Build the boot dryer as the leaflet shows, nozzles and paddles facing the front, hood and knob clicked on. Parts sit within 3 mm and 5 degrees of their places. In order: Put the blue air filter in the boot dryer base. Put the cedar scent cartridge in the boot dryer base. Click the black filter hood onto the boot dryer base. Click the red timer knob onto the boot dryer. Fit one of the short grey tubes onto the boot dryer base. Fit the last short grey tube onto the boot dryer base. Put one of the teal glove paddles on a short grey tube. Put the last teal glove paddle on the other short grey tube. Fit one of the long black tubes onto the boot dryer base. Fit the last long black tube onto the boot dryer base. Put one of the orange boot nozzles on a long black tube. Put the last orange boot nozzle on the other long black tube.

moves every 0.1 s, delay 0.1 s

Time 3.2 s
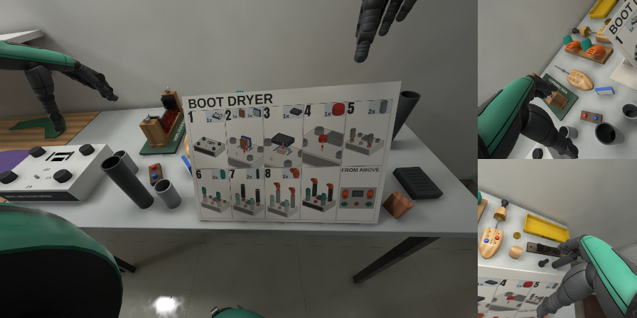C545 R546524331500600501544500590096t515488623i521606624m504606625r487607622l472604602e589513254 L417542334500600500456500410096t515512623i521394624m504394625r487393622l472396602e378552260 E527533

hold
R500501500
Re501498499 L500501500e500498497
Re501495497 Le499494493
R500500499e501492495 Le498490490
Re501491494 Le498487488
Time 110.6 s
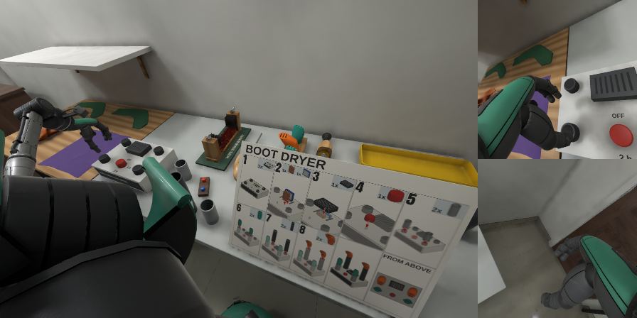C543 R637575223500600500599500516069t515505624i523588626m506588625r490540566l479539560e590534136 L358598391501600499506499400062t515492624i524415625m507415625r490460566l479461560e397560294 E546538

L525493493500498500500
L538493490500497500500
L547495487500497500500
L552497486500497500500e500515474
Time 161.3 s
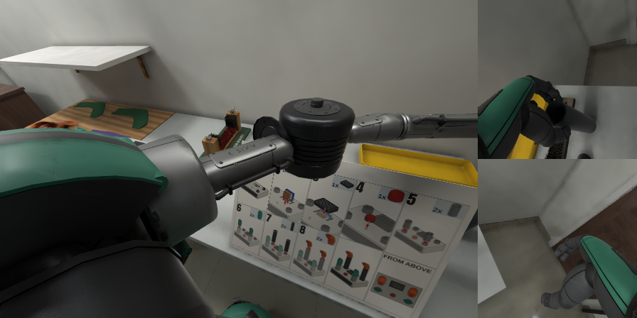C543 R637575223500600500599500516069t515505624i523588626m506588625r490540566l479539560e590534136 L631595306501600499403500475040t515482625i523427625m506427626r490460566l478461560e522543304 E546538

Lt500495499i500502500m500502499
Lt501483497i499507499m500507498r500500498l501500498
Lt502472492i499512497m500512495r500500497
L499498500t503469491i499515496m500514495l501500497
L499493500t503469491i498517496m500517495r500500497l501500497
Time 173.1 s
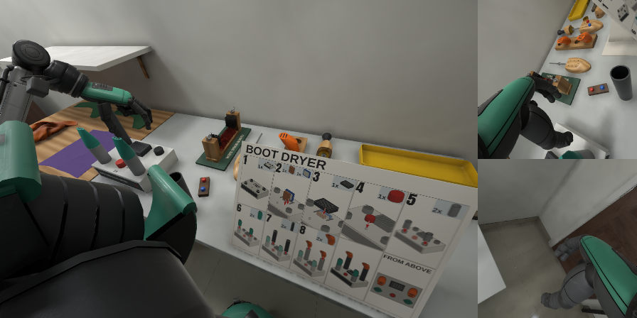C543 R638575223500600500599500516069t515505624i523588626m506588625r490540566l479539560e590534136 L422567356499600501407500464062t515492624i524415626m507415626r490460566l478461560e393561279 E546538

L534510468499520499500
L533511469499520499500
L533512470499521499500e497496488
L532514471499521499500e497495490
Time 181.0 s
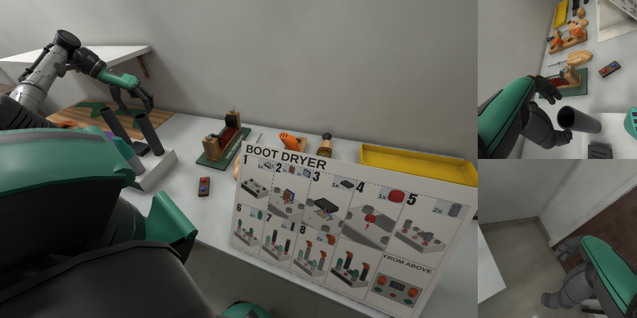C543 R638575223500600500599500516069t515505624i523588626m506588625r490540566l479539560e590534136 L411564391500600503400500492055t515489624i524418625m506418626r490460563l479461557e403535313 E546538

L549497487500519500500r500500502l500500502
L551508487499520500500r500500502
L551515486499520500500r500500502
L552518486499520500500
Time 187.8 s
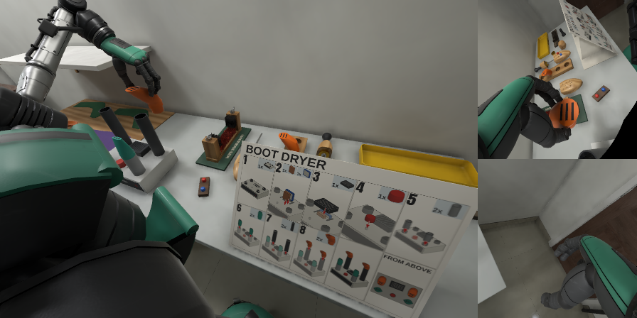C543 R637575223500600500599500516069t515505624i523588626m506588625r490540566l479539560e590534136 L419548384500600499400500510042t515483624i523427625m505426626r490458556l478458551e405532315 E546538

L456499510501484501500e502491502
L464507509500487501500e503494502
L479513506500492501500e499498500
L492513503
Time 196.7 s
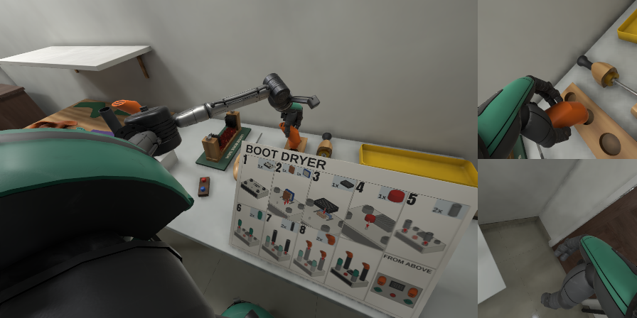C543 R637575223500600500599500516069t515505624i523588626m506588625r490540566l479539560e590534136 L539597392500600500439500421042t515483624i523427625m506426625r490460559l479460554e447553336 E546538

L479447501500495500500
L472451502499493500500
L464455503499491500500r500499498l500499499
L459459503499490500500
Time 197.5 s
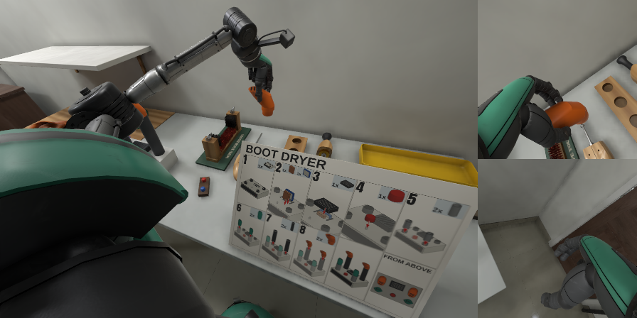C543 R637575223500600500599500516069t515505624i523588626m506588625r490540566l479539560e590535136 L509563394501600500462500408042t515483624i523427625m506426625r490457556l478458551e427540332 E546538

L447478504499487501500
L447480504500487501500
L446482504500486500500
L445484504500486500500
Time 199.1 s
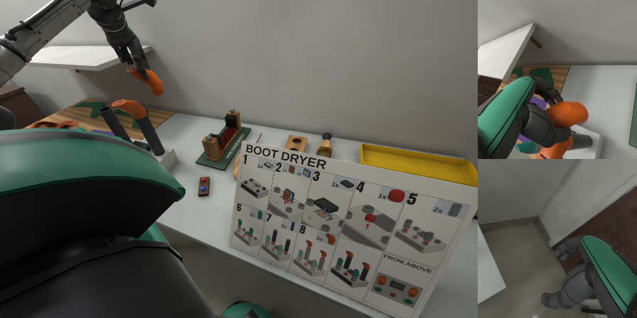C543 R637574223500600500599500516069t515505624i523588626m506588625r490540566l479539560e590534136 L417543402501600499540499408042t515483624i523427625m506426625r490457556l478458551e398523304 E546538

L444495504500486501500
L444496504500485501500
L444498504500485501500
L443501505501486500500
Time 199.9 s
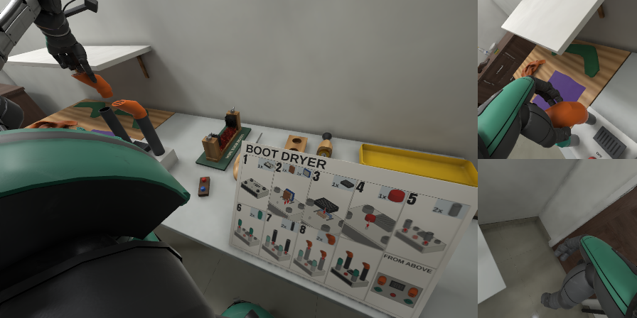C543 R637574223500600500599500516069t515505624i523588626m506588625r490540566l479539560e590534136 L371545406501600499573499432042t515483624i523427625m506426625r490457556l478458551e401523309 E546538

L474522503501493501500
L488517502501497501500
L497509500
Lt500471493i499515497m500515496
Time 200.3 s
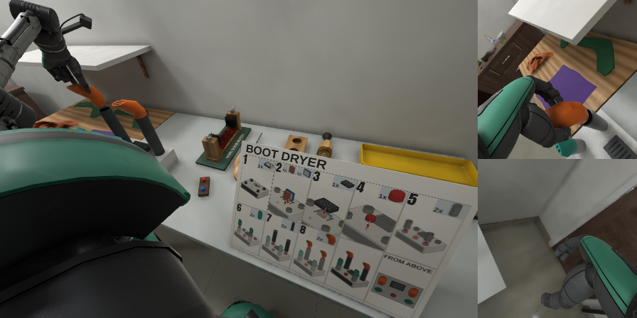C543 R637574223500600500599500516069t515505624i523588626m506588625r490540566l479539560e590534136 L363553406500600500577500436042t515483624i523427625m506426625r490457556l478458551e402524310 E546538

hold
hold
hold
hold
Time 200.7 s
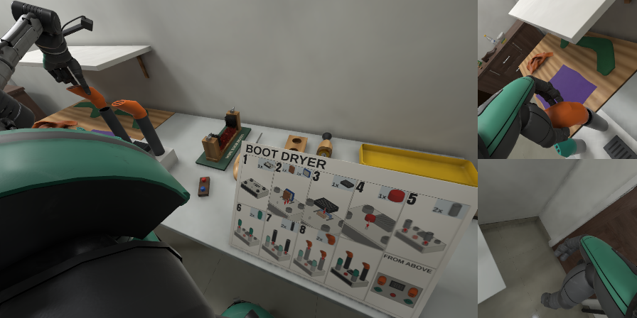C543 R637574223500600500599500516069t515505624i523588626m506588625r490540566l479539560e590534136 L364553406500600500577500436042t513483624i524427626m506426626r490457556l478458551e402524309 E546538

L500502500500499500500t504471493m499517495
L501504501501498501500
L501505501
L501506500501499501500
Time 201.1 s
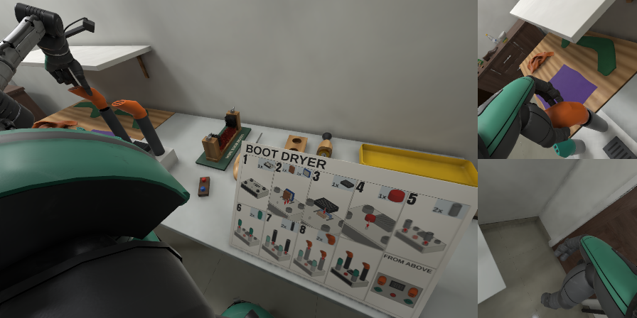C543 R637574223500600500599500516069t515505624i523588626m506588625r490540566l479539560e590534136 L364554407499600501578501438042t514483624i524427626m506426626r490457556l478458551e401525309 E546538

L500507500
L500509500
L500511500
L500512500
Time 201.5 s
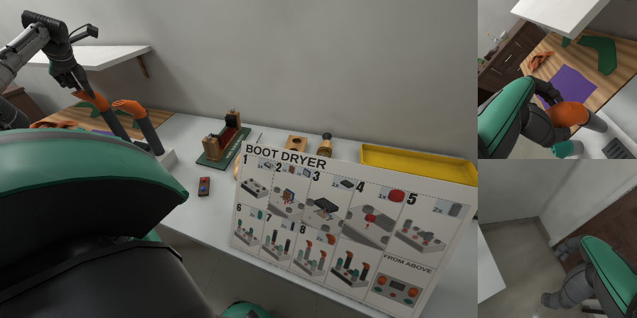C543 R637574223500600500599500516069t515505624i523588626m506588625r490540566l479539560e590534136 L364558407499600501579502438042t514483624i524427626m506426626r490457556l478458551e400525308 E546538

L500511500
L500509500500499500500
L500505500
L500503500
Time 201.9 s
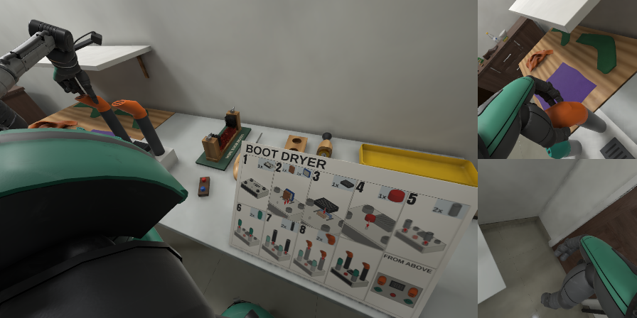C543 R637575223500600500599500516069t515505624i523588626m506588625r490540566l479539560e590535137 L364561407499600502579502439041t514483624i524427626m506426626r490457556l478458551e400525307 E546538

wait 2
L500501500t501485498i499508499m500508498
L500500500t501500500i500500501m500501500
L500500501t500501500i500499500m500499500
Lt500501500i500498500m500498500
L500500500t500501500i500498499m500498500
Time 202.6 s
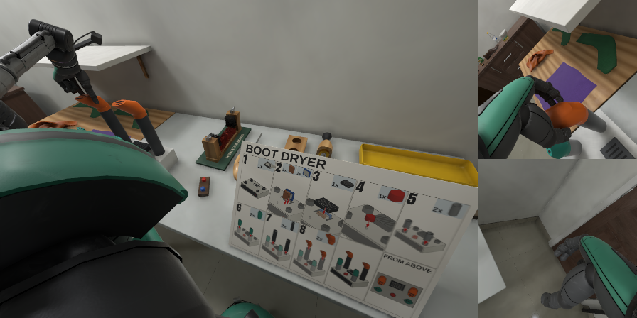C543 R637574223500600500599500516069t515505624i523588626m506588625r490540566l479539560e590535136 L364561407499600502579502439045t515486625i524426626m506425626r490457556l478458551e400525307 E546538

L500498500t500502500i500497500m500497500
L500492500t500507500i500492500m500492500r500502504l501502502
L500484500i500492500m500492499r500501504l500501502
L499470499t500504500r500502507l500501504
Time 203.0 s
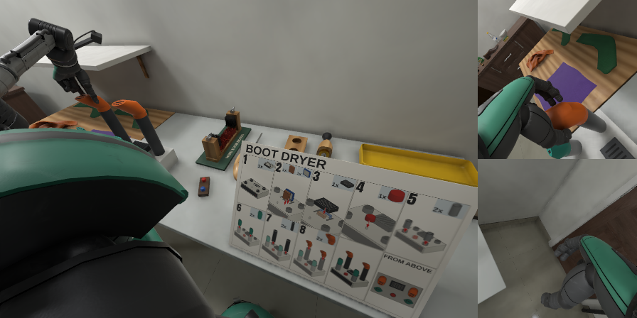C543 R637574223500600500599500516069t515505624i523588626m506588625r490540566l479539560e590534136 L364559407499600501579502439055t514490625i524420626m506419626r490458558l478459552e400525308 E546538

L496459496t501500500r500500504l500501503
L486459485r500500504l501502505
L474465474r500500502l501501504
L467470468r500500502l501501504
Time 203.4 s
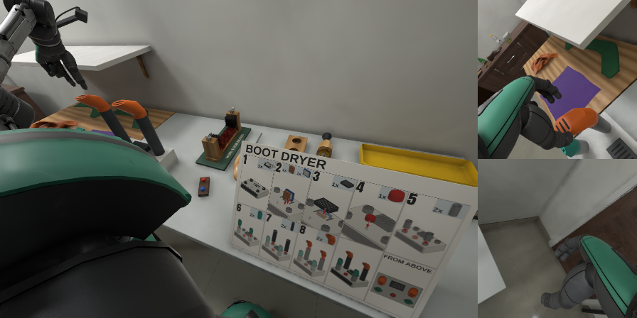C543 R637574223500600500599500516069t515505624i523588626m506588625r490540566l479539560e590534136 L360544403499600501579502439061t515491625i524416626m506415625r490459563l478461557e401522307 E546538

L468475469m501500500r500500502
L477483477r500501501
L486490486r500501501
L494495494
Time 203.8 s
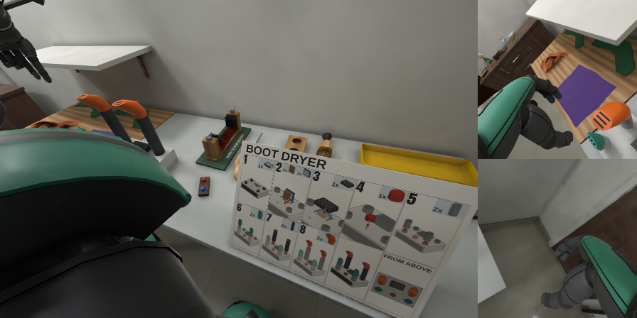C543 R637574223500600500599500516069t515505624i523588626m506588625r490540566l479539560e590535136 L349535392499600502579502439061t515491625i524416626m507415625r490459565l479461560e399519303 E546538

hold
hold
hold
hold
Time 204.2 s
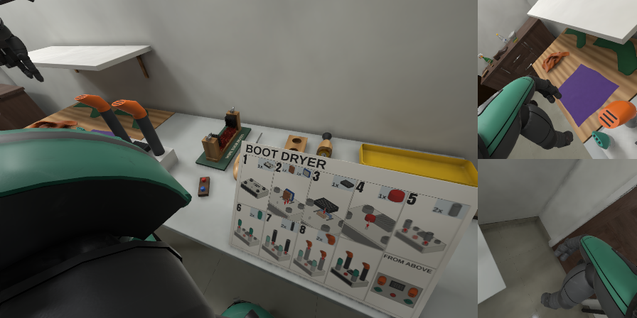C543 R637574223500600500599500516069t515505624i523588626m506588625r490540566l479539560e590534136 L348534391499600501579502439061t515491625i524416626m507415625r490460566l479461560e398519303 E546538

hold
hold
hold
hold
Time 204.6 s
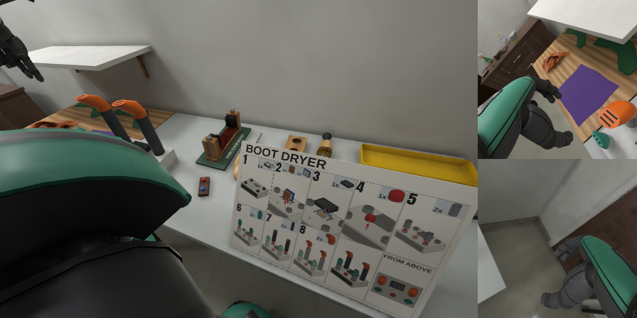C543 R637574223500600500599500516069t515505624i523588626m506588625r490540566l479539560e590534136 L348534391499600501579502439061t515491625i524416626m507415625r490460566l479461560e398519303 E546538

hold
hold
hold
hold
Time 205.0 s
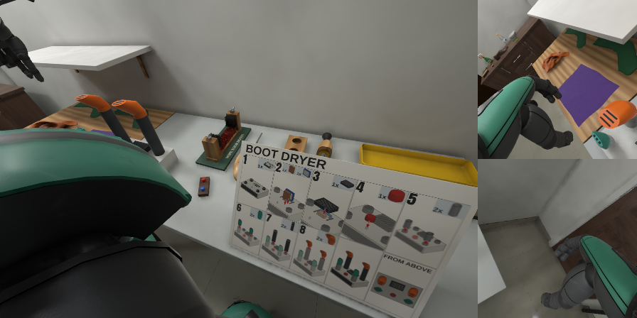C543 R637574223500600500599500516069t515505624i523588626m506588625r490540566l479539560e590534136 L348534391499600501579502439061t515491625i524416626m507415625r490460566l479461560e398519303 E546538

done
